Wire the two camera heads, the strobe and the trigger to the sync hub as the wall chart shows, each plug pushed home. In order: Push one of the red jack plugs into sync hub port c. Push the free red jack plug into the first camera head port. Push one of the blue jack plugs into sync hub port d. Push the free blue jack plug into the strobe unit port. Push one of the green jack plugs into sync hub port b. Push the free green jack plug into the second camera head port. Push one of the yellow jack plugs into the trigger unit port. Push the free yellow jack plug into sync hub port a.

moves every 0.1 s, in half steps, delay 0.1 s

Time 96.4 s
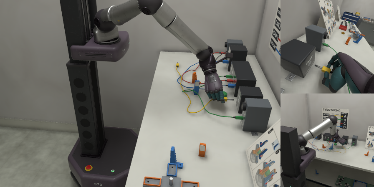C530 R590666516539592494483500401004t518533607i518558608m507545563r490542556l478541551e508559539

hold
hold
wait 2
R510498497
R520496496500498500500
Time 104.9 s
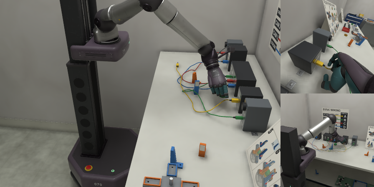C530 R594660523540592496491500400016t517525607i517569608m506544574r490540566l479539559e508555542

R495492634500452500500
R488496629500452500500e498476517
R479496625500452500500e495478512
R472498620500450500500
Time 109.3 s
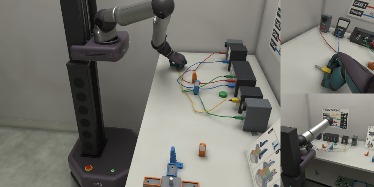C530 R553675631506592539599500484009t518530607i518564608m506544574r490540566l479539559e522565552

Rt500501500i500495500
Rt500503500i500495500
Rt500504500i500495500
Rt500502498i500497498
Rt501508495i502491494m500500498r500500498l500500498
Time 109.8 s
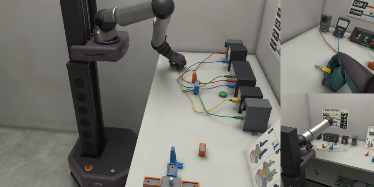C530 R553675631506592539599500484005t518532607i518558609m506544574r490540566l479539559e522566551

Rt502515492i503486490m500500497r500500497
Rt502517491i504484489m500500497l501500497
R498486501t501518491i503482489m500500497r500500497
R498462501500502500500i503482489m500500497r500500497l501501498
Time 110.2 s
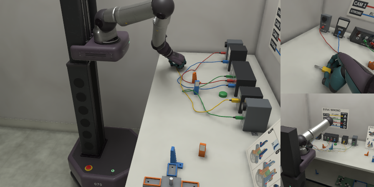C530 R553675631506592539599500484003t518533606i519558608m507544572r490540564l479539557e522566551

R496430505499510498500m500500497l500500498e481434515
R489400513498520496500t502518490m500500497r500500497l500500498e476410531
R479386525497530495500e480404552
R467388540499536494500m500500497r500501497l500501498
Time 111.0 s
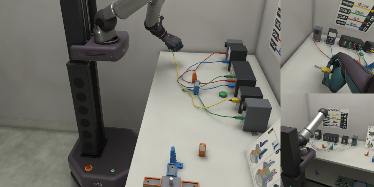C530 R549650639520592535591496460003t517533607i519558609m507544565r490541558l478541553e519545566

R573496529495540496500m500501499r500501499l500501499
R592506514494542494500e539536556
R598510500494544494500e537542548
R598512488494546494500r499501499e534542541
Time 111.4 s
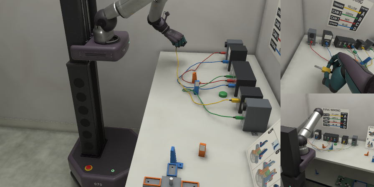C530 R559648644529592527580492441004t517533607i519558609m507545563r490541557l478542551e526548578

R596512475494546494500e530538534
R591512462494546494500e524536528
R582508446494546494500e519532519
R575506432493546495500e515528510
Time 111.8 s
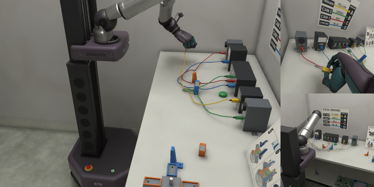C530 R576650641537592515562488422004t517533607i519558609m507545563r489542556l478542551e531554584

R565502422493546495500e512524501
R554500411493546495500
R543498404494546497500
R536494399494546497500
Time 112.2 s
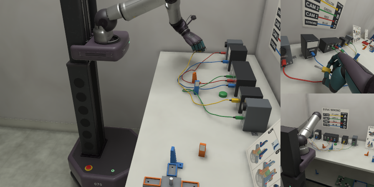C530 R588651629542591501539483409004t517533607i519558609m507545563r489542556l478542551e533558584

R532496392492548498500
R529498386492548498500
R529508382492546498500
R529520382493544499500e507536476
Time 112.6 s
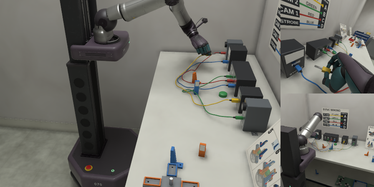C530 R594651611541590486513479403004t517533607i519558609m507545563r489542556l478542551e533560582

R530536391493540499500e513550482
R529556407494534501500e518564490
R525564432496526500500e520568498
R520562457
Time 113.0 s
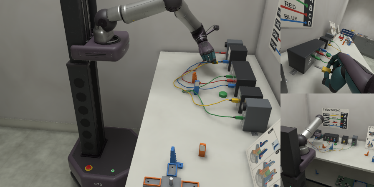C530 R599656592537589473490475404004t518533607i519558609m507545563r489542556l478542551e535567578

R513548477
R506530490
R502516495
hold
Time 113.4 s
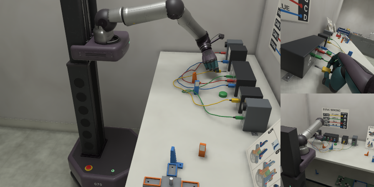C530 R602665587535589470484474405004t518533607i519558609m507545563r489542556l478542551e537575579

hold
hold
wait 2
R510496497500502500500
R519494494499506498500
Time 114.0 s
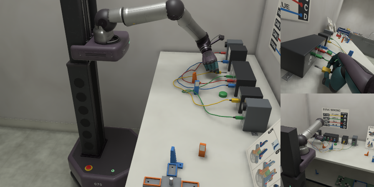C530 R602666586535589470484474405004t518533607i519558609m507545563r489542556l478542551e537576579

R526494493
R526494493
R524496494
R522496495t503517490i504482487r500501500
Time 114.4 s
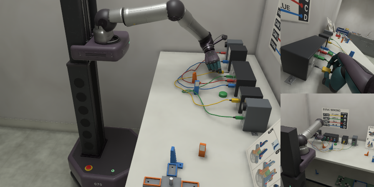C530 R606666586534588469481474405004t518533607i519558609m507545563r489542556l478542551e538577580

R525498496
R527498495
R528498494
R528496494
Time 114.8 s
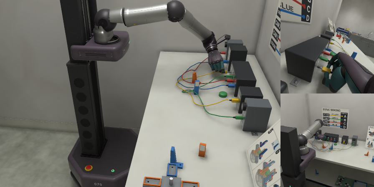C530 R610666585534589469481474405004t518533607i518558609m507545563r490543556l478542551e538579582

R529496495
R529496495
R531496495
R531496495
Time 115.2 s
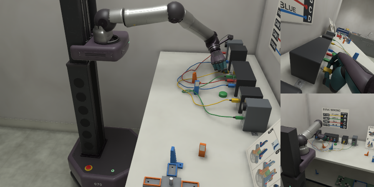C530 R613666585534589468481474405004t516533607i518559609m507545563r490543556l478542551e539581584

R525496496
R517498498
hold
hold
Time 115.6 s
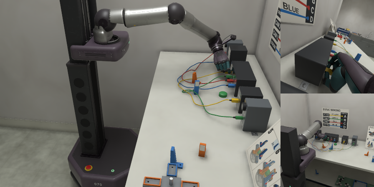C530 R617666584534589468481474405004t516533606i518559609m507545563r490543556l478542551e539583585

hold
R500498500t503513494i503485491
R496498500t501504498i501495497
Rt500499500i500501500
Rt500496500i499503500
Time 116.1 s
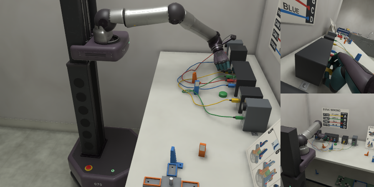C530 R617666584535588469481474405004t517533607i519558609m507545563r490543556l478542551e539583585

R497498499500502500500t499494501i499505500
R495494498t500494501i499507499m500499505r500498503l501498502
R486474503t501499500i500505499m500498507r501497504l500499503
R476448511t501497499i500506499m500498508r500498506l501498506
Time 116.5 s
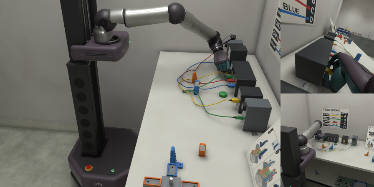C530 R617666584534588468481474405012t516528607i517564609m507544564r490542557l478541551e539582585

R464420517t499486503i498515502m500500506
R452404521t497484508i498517508m500501504r500500503l500500503
R436406521t497488507r500500502l500500502
R418418517t498494504i499506505r500500502l500500502
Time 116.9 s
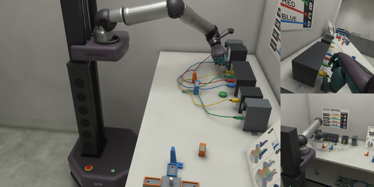C530 R612655587535588468480474405030t516516610i516578611m507543573r490540563l479540557e537573583

R396430513t500496502m500500501r500500502
R380436513r500500502e458422459
R369440510t501499501e453414471
R368446508e448410483
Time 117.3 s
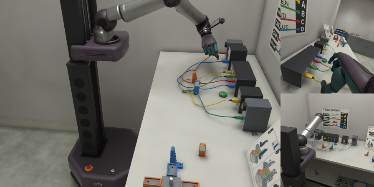C530 R597642590535588468481474405040t514509615i515585616m507544574r490540565l478539559e531559577

R383456506e451420494
R407468505
R442480502
hold
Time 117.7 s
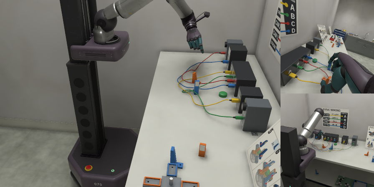C530 R578634591535588468481474405040t515509616i515585616m507544574r490540566l478540559e523546575

hold
hold
hold
hold
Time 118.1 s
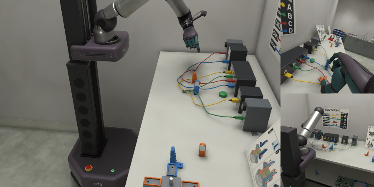C530 R574633591534588468480474406040t515509616i515585616m507544574r490540566l478540559e522544575

hold
R497500499
hold
hold
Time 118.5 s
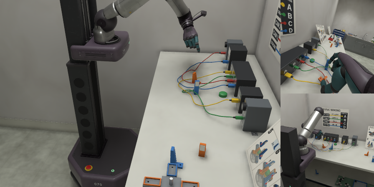C530 R574633591534588468480474406040t515509616i515585616m507544574r490540566l478540559e522544575

hold
hold
hold
hold
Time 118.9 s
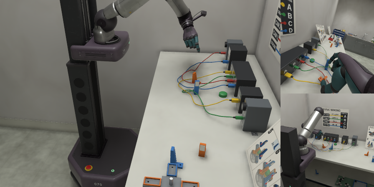C530 R574633591534588468480474406040t515509616i515585616m507544574r490540566l478540559e522544575

done
